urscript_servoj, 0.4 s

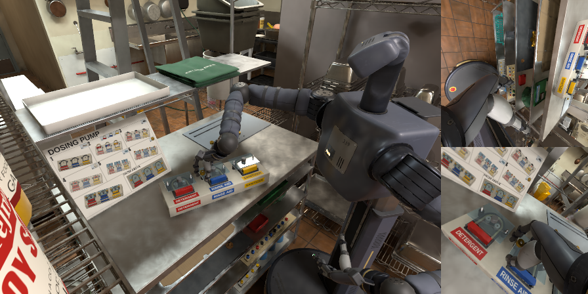R joints 91 37 -102 108 55 -100 135, 548 -194 102, 12 7 -99, 50 -86 0, 43, tips 15 24 125, 24 69 126, 4 96 126, -15 56 123, -21 40 59. L joints -53 23 28 138 91 -78 61, 193 176 52, -13 -99 -5, -51 3 86, 96, tips 15 12 123, 21 -106 124, 4 -106 125, -13 -107 122, -28 -104 102. Torso joints 730. Base. Camera 608 601 771, -14 -82 -56, -98 18 -1
servoj([1.5935, 0.6412, -1.7796, 1.8935, 0.9667, -1.7372, 2.3519]) # right
rq_move(140) # right
set_thumb([0.015, 0.024, 0.125]) # right
set_index([0.024, 0.069, 0.126]) # right
set_middle([0.004, 0.096, 0.126]) # right
set_ring([-0.015, 0.056, 0.123]) # right
set_little([-0.021, 0.040, 0.059]) # right
servoj([-0.9199, 0.4096, 0.4838, 2.4077, 1.5856, -1.3699, 1.0661]) # left
rq_move(0) # left
set_thumb([0.015, 0.012, 0.123]) # left
set_index([0.021, -0.106, 0.124]) # left
set_middle([0.004, -0.106, 0.125]) # left
set_ring([-0.013, -0.107, 0.122]) # left
set_little([-0.028, -0.104, 0.102]) # left
set_torso([0.730])
set_base([0.000, 0.000, 0.0000])

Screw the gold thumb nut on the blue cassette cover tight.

servoj([1.6265, 0.7585, -1.8299, 2.0275, 0.8726, -1.5539, 2.1239]) # right
set_thumb([0.015, 0.025, 0.124]) # right
set_index([0.023, 0.069, 0.126]) # right
set_middle([0.005, 0.096, 0.126]) # right
set_ring([-0.013, 0.055, 0.122]) # right
servoj([-0.9185, 0.4088, 0.4801, 2.4039, 1.5826, -1.3687, 1.0633]) # left
set_torso([0.731])
set_base([0.000, 0.000, 0.0002])
